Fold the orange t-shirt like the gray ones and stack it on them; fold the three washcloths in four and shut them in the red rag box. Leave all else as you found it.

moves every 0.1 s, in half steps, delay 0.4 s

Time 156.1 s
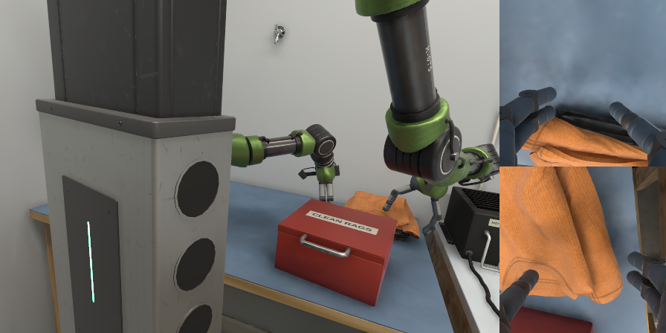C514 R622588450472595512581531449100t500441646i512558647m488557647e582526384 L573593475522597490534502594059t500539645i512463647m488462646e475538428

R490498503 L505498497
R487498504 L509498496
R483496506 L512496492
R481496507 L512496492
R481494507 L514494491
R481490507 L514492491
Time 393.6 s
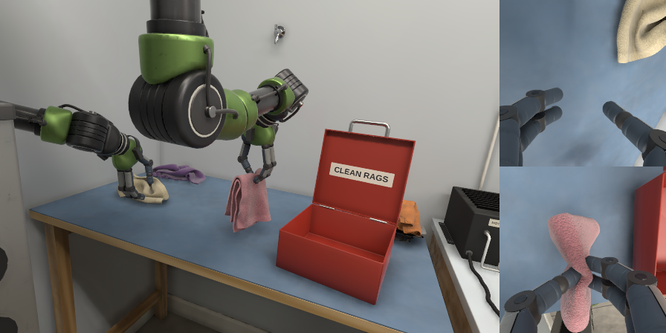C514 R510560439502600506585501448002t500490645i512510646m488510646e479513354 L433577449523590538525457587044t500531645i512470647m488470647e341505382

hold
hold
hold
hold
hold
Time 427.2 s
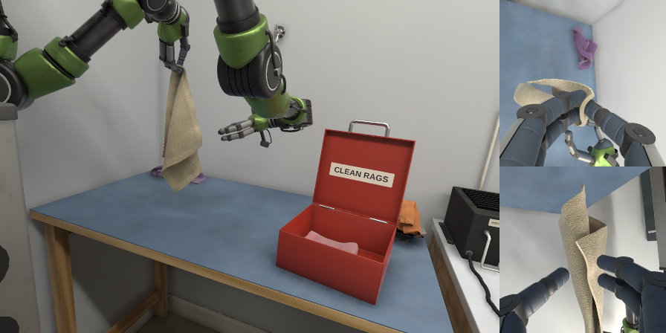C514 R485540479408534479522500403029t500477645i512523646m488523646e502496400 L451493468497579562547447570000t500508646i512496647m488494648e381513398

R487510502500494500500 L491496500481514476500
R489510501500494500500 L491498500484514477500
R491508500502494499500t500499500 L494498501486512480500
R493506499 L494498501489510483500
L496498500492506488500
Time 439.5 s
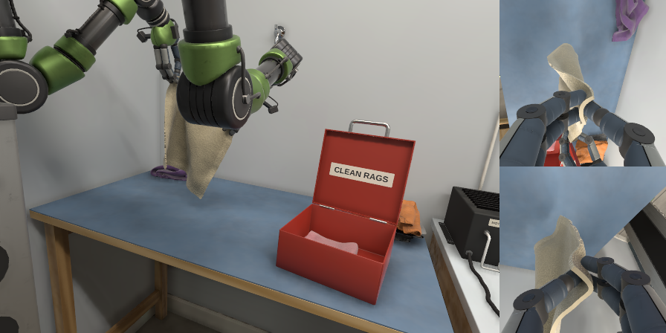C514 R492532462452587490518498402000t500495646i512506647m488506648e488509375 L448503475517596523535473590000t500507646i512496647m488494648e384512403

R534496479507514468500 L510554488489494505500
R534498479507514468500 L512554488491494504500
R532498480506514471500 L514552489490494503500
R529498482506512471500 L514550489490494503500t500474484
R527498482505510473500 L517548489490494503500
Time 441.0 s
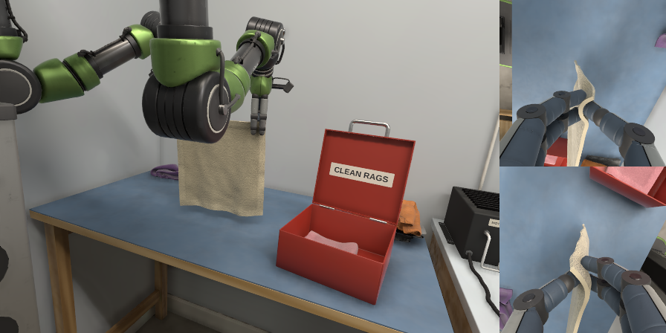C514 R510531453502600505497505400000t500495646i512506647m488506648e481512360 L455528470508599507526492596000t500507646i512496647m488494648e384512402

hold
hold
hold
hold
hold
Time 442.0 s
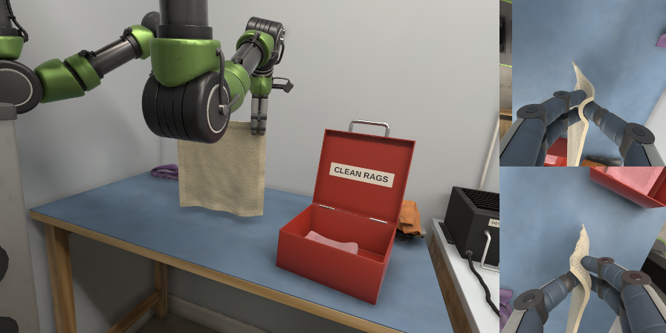C514 R510531453502600505497505400000t500495646i512506647m488506648e481512360 L455529470509599506526492596000t500507646i512496647m488494648e384512402

hold
hold
hold
hold
hold
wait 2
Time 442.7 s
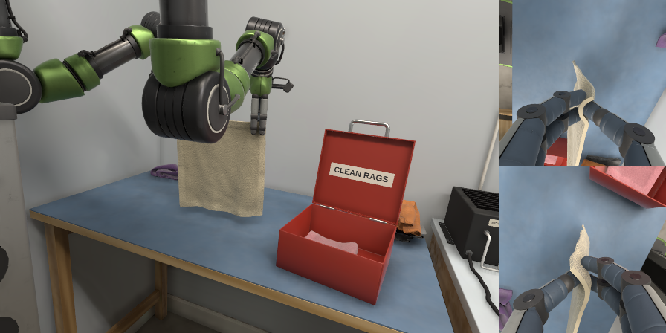C514 R510531453502600505497505400000t500495646i512506647m488506648e481513360 L455529470509599506526492596000t500507646i512496647m488494648e384512402

hold
R495502489 L494498492
R490504480 L493500481
R485510460 L486504462
R481514443 L481510443
R475520421 L472516420
R470520401 L468516402
R464518384 L462514385
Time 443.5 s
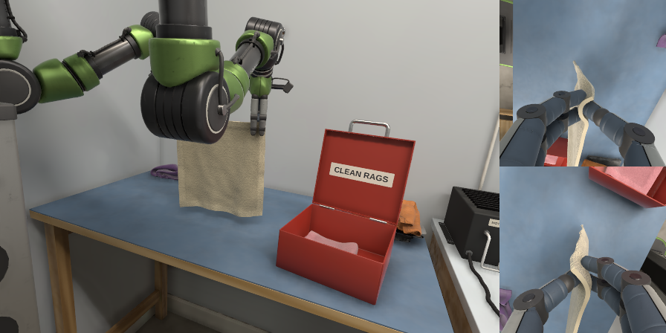C514 R509532452502600504497504400000t500495646i512506647m488506648e480513357 L454529468509599506526492596000t500507646i512496647m488494648e382513401

R461514374 L458510378
R465512388 L462508390
R475516417 L471514418
R495538480 L491536482
R512564543 L510562544
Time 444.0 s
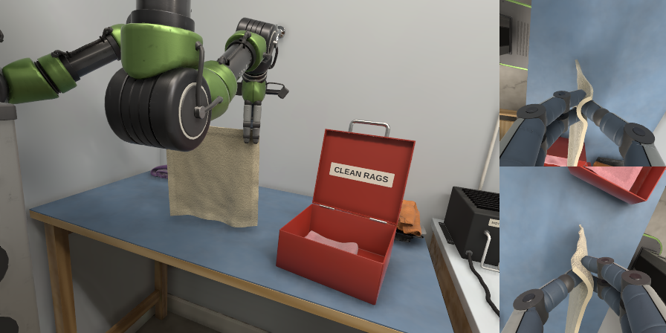C514 R504535435502600505497505400000t500495646i512506647m488506648e472512337 L449532451509599507525491596000t500507646i512496647m488494648e368513392

R527578592 L525576592
R537580618 L533580618
R539576626 L534576626
R538574624 L534572626
R534572617 L533572618
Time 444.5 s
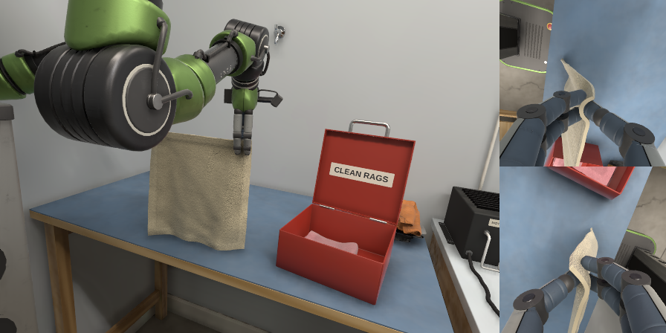C514 R501542427502600505497505400000t500495646i512506647m488506648e469511332 L447539443509599507526491596000t500507646i512496647m488494648e364512390

R530572608 L528570609
R528572598 L524570600
R526570590 L522570591
R523566580 L520566582
R520560568 L518560569
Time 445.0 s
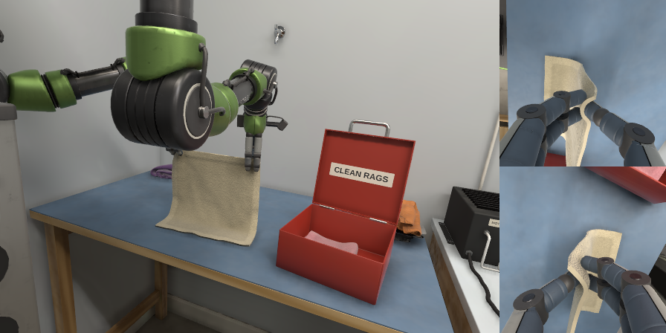C514 R509558451502600504497504400000t500495646i512506647m488506648e478513353 L454554467508600505526493596000t500507646i512496647m488494648e378513397

R515550553 L513550554
R511538537 L508536539
R505522520 L502522523
R502510508
hold
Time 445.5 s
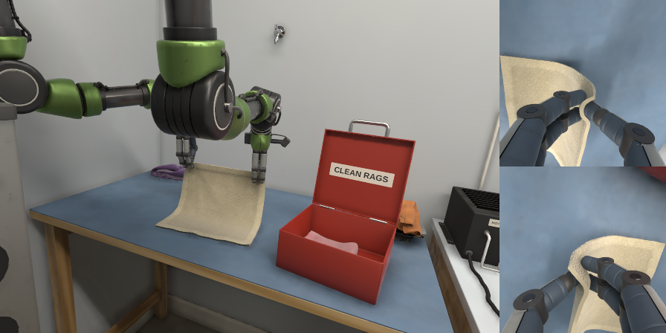C514 R514571468502600504498504400000t500495646i512506647m488506648e483511368 L459568484508599506526492596000t500507646i512496647m488494648e387512406

R500500500
hold
hold
hold
R497498484506502499500 L492498484505500497500
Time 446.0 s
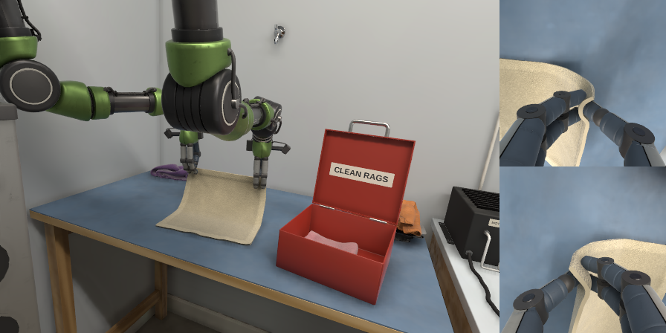C514 R515575472502600504498504400000t500495646i512506647m488506648e484511370 L460572488509599506526492596000t500507646i512496647m488494648e388511408

R491498467513502498500 L488498466511500495500
R484502443518502496500 L482500444515502495500
R480506427521502497500 L477504429517502494500
R478516417521504497500 L473512417519502493500
R477524416521504497500 L472524411519502493500
R477534416521504497500 L472536411519502493500
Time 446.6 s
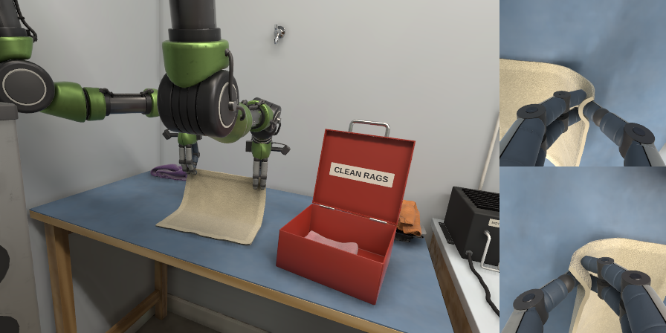C514 R514576468503600509497509400000t500495646i512506647m488506648e482512364 L459572484511599510526487596000t500507646i512496647m488494648e384512403

R478542417521502497500 L471548414518502491500
R477550420521502497500 L472556416518502491500
R479554424521502497500 L474560419516502492500
R479554430521504497500 L477560425517502494500
R482552435519504498500 L478560431517502494500
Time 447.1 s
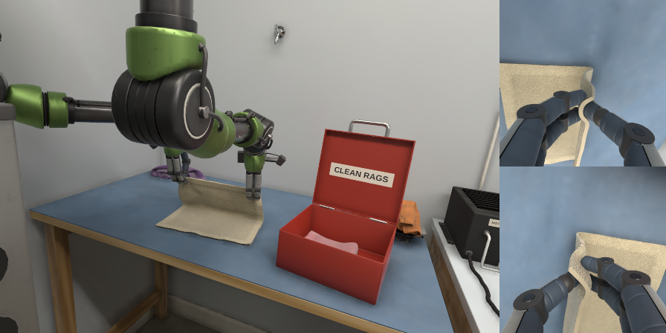C514 R510581452506597523496523403000t500495646i512506647m488506648e474513344 L455577468515596522526474593000t500507646i512496647m488494648e370513392

R486546444519504498500 L479554439519502493500m500522488
R490540452518504496500 L484548448518502491500
R493532463513504496500 L486540458
R495528471 L488534466
R497520479 L490526476
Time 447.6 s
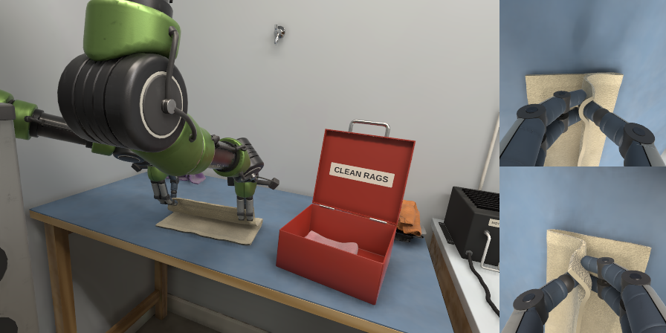C514 R505591440508593536495537407000t500495646i512507647m488506648e468510331 L450589453520592533525462589000t500507646i512496647m488494648e361511390

R497516486 L493520481
R498508492
hold
hold
hold
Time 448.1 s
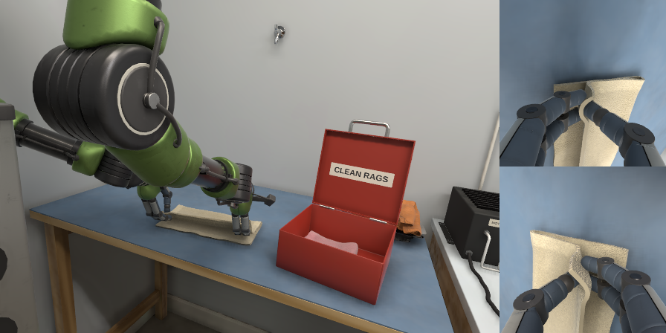C514 R504596434511591541494542409000t500495646i512507647m488506648e466509328 L449596447523590538525457587000t500507646i512496647m488494648e359511392

hold
R499496498t500523486i500482490m500482490 L497496499t500478487i500516491m500518490
R498494496t500504495i500498496m500498496 L496494497t500496495i500500497m500502496
R497490495t500483499i500517499m500512499 L495490494t500515500i500484500m500483499
R498488492t500476500i500520500m500518499 L494488492t500523500i500477500m500478499
R497486488t500472501i500524501m500525500 L494488487t500527501i500474500m500475500
R495486485t500484500i500514500m500517500 L493486486t500515500i500485500m500486500
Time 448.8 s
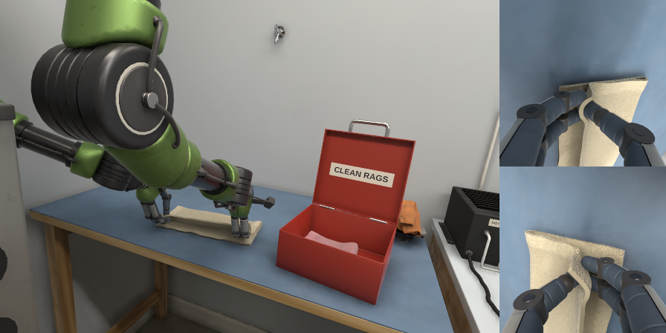C514 R504597433511591541494542409000t500495645i512507647m488506647e466509327 L448596446523590538525457587000t500507645i512495646m488494647e358511392

R493488481t500494500i500506500m500509500 L491488482t500505500
R492488479 L490488480i500499500m500499500
R494488478 L490488478
R493486477t500501500 L490486478
R491482478 L485482478
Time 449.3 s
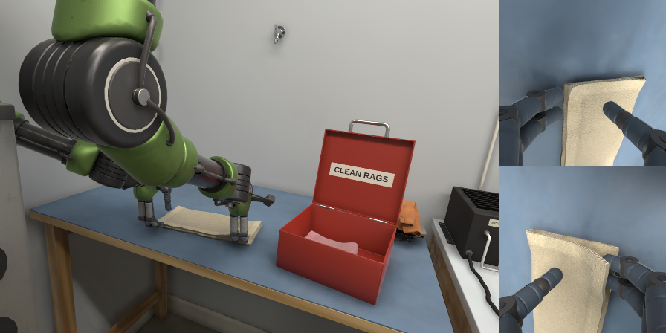C514 R503594431511591541494542409046t500468645i512531646m488530646e465508325 L447594444523590538525457587045t500532645i512470646m488470646e356511392

R488474479500498500500 L482474482
R480460487493488499500 L474460488
R472446498488478497500 L465446492
R462434514480470496500 L456428501
R457432521479470497500 L452420506
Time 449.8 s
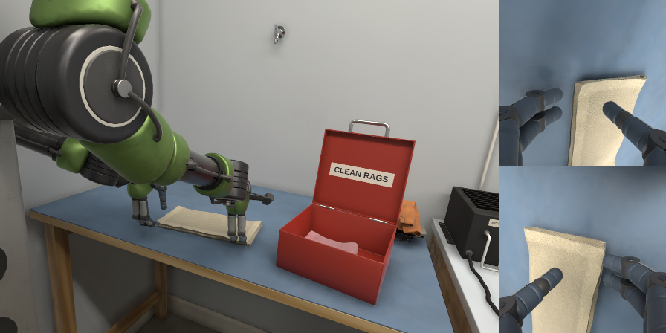C514 R502591427511590541494542409045t500469645i512531647m488530646e462506320 L445591440523590538525457587044t500531645i512470646m488470646e351509393

R468448520483478497500 L463438507
R481470511 L479464503
hold
hold
L500498500
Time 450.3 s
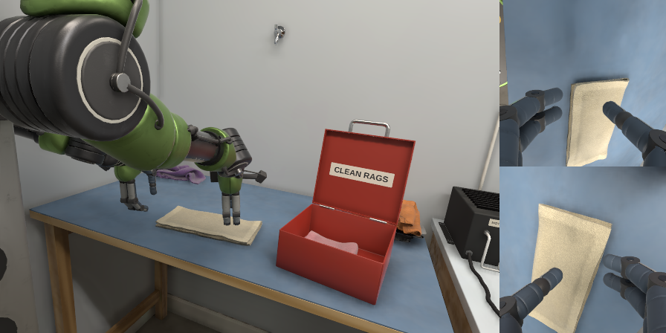C514 R495580429506594533511532406045t500469645i512531647m488530646e464506318 L437578440523590538525457587044t500531645i512470646m488470646e340505391

hold
hold
hold
L500500500
R503500501 L503500501
hold
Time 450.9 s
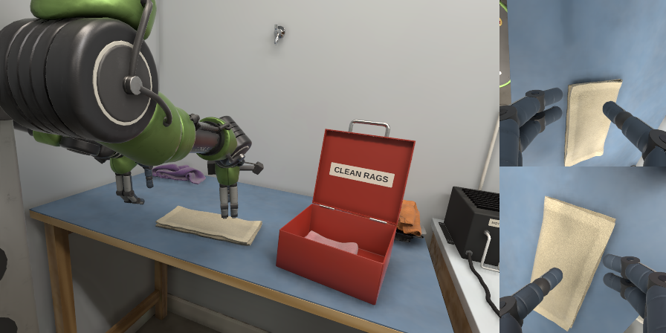C514 R494578429506595531513530406045t500469645i512531647m488530646e465506318 L436577440523590538525457587044t500531645i512470646m488470646e339505390

hold
R500500500
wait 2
R496500506497492499500t500496500i500503500m500504500
R495500512495484498500
R491500518494476496500i500503500
R490500520492472497500
R486500522492468497500
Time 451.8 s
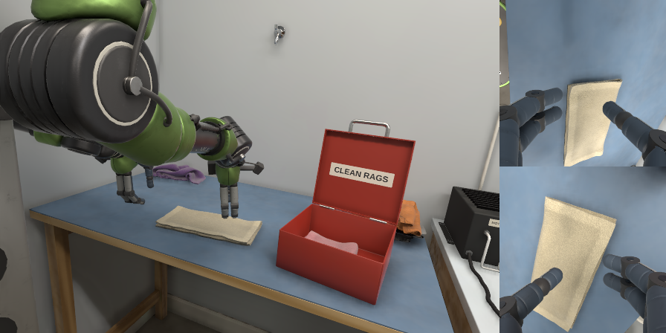C514 R494578430506595531513530406045t500469645i512531647m488530646e465506318 L436577440523590538525457587044t500531645i512470646m488470646e339505390

R486500527489464496500
R484500528489462496500
R484500530489458496500
R481502529487456495500
R481504529487454495500
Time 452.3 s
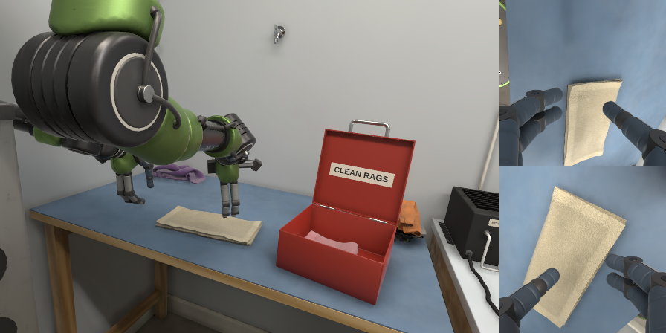C514 R492579433503596527530525408052t500465645i512533646m488534646e467508324 L436577440523590538525457587044t500531645i512470646m488470646e339505390

R479504530487454495500
R478506533487452495500
R475506532487452495500 L499500498
R475508532487452495500
R474516533487452495500
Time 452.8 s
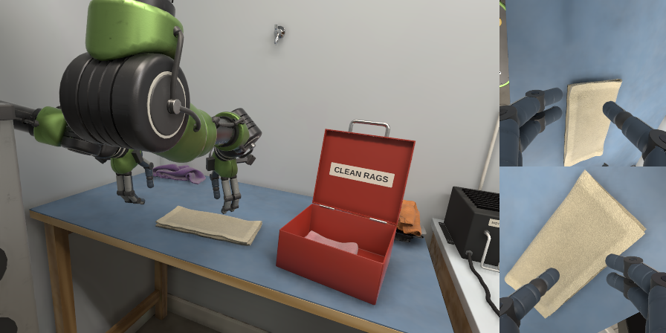C514 R489579439499598519557516419052t500465645i512533646m488534646e472511335 L436577440523590538525457587044t500531645i512470646m488470646e339505390

R472526534487452495500
R471536532487454495500
R474544528488456497500
R478548519489462496500
R486548511492468497500
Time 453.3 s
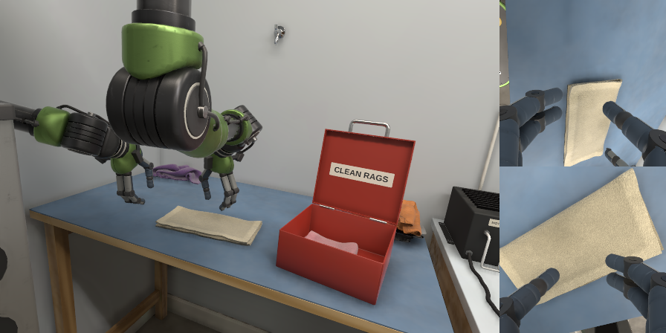C514 R484582446498600509581507441052t500465645i512533646m488534646e477513350 L436577440523590538525457587044t500531645i512470646m488470646e339505390

R494546505495478498500
R498544501
R499540498497492499500
R498536496
R499524498
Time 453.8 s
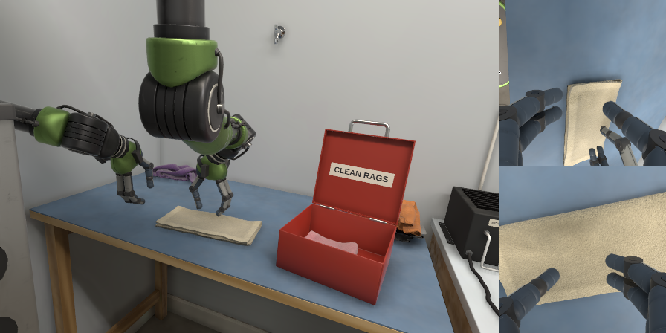C514 R479591450500600501594501465052t500465645i512533646m488534646e480512363 L436577440523590538525457587044t500531645i512470646m488470646e339505390

hold
hold
hold
Ri500501500
hold
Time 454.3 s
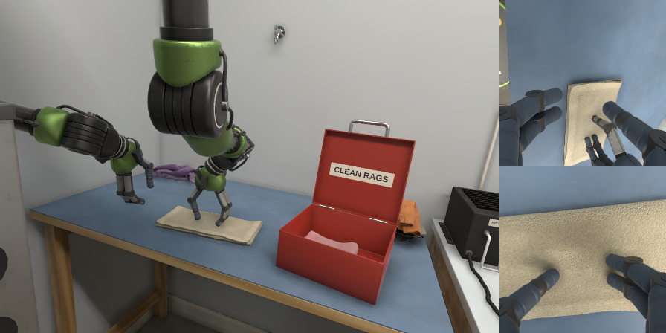C514 R479598451500600499595500470052t500465645i512533646m488534646e480512366 L436577440523590538525457587044t500531645i512470646m488470646e339505390

Rt500504500i500496500m500496500
Rt500505500m500495500
Ri500495500
Rt500505500i500495500m500495500
Rt500505500i500495500m500495500
Ri500495500
Rt500505500i500495500m500495500
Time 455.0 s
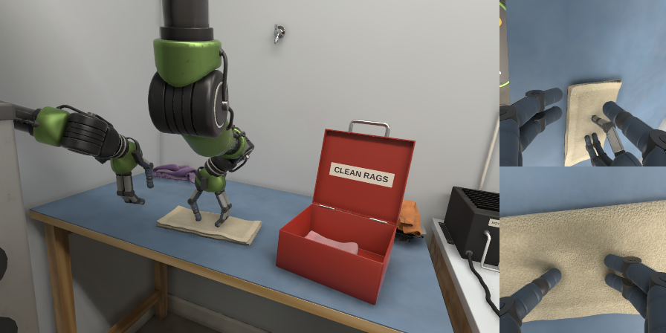C514 R479598451500600499595500470045t500468645i512531646m488531646e480512366 L436577440523590538525457587044t500531645i512470646m488470646e339505390

Rt500505500i500495500
Ri500495500m500496500
Rt500505500i500495500m500496500
Rt500505500i500495500m500496500
Ri500495500m500496500
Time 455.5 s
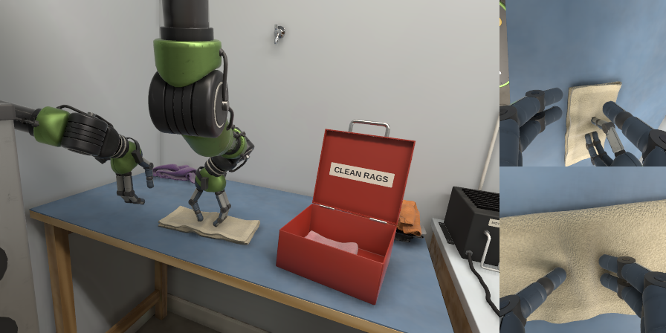C514 R479598451500600500595500470034t500474645i512525646m488525646e480512366 L436577440523590538525457587044t500531645i512470646m488470646e339505390

Rt500505500i500495500m500496500
Rt500505500i500495500m500496500
Rt500505500i500495500m500496500
Rt500505500i500495500m500496500
Rt500505500i500494500m500496500
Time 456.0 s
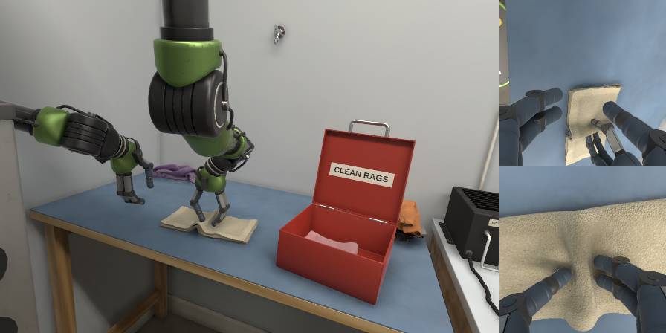C514 R479598451500600500595500470023t500480645i512520647m488521646e480512366 L436577440523590538525457587044t500531645i512470646m488470646e339505390

Rt500506499i500494499m500495500
Rt500506499i500493499m500495500
Rt500501499i500493499m500495500
Ri500493499m500494500
Ri500498499m500494500
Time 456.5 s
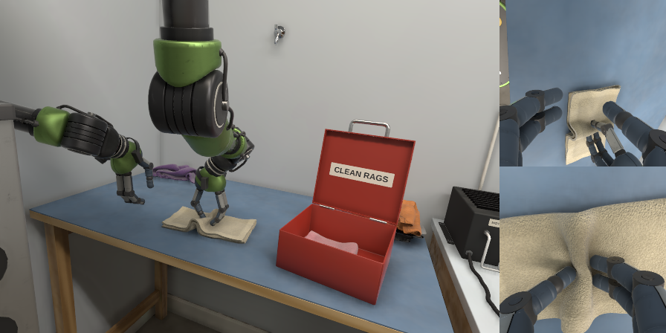C514 R479598451500600500595500470014t500485646i512516648m488516647e480512366 L436577440523590538525457587044t500531645i512470646m488470646e339505390

Rm500493499
Rt500501500m500493499
Rm500492499
Ri500498500m500497499
Rt500510496i500491497m500490496
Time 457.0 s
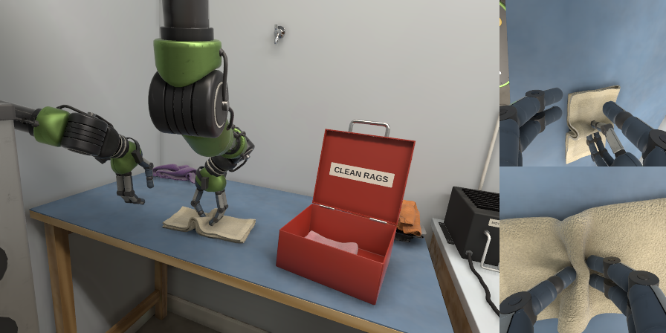C514 R479598451500600500595500470011t500484646i512513647m488511648e480512366 L436577440523590538525457587044t500531645i512470646m488470646e339505390

Rt500520491i500484494m500483492
Rt500526487i500479491m500478489
Rt500523488
Ri500482491
hold
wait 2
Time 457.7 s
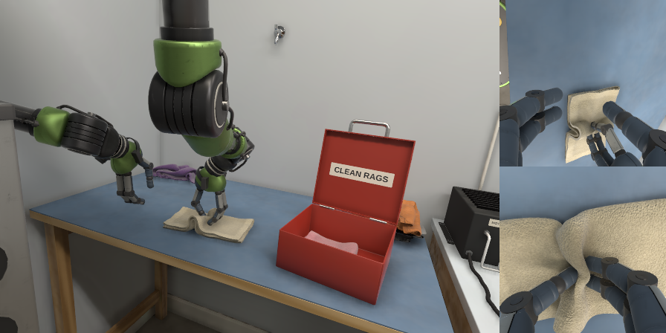C514 R479598451500600500595500470004t500488644i512510646m488508647e480512366 L436577440523590538525457587044t500531645i512470646m488470646e339505390

R500490496
R500476496
R499460498
R499450498
R499442498
R501438497
R501432497
R501426497
